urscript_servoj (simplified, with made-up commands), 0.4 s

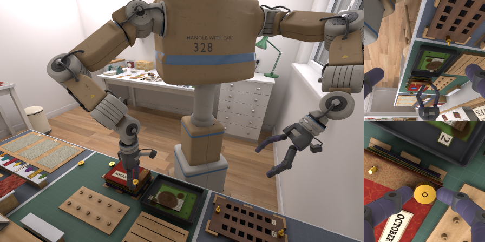R joints 30 57 -62 102 -68 -34 138, 256 -371 63, 0 0 -100, 96 -29 0, 26, tips 0 -22 146, 0 21 147. L joints 88 9 -127 67 -27 37 -38, 413 35 196, -21 -53 -82, 93 -37 0, 95, tips 0 56 146, 0 -55 147. Torso joints 671. Base. Camera 735 -343 560, -84 26 -48, 29 96 1
right: servoj([0.5187, 0.9929, -1.0830, 1.7820, -1.1951, -0.5879, 2.4000])
right: rq_move(201)
right: set_thumb([0.000, -0.022, 0.146])
right: set_index([0.000, 0.021, 0.147])
left: servoj([1.5393, 0.1572, -2.2148, 1.1640, -0.4654, 0.6384, -0.6642])
left: rq_move(64)
left: set_thumb([0.000, 0.056, 0.146])
left: set_index([0.000, -0.055, 0.147])
set_torso([0.671])
set_base([0.000, 0.000, 0.0000])

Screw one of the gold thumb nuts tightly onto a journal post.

right: servoj([0.5796, 1.0127, -1.1822, 1.7928, -1.1446, -0.5683, 1.5360])
right: rq_move(196)
right: set_thumb([0.000, -0.023, 0.146])
right: set_index([0.000, 0.022, 0.146])
left: rq_move(63)
left: set_index([0.000, -0.056, 0.147])
set_base([0.000, 0.000, -0.0002])
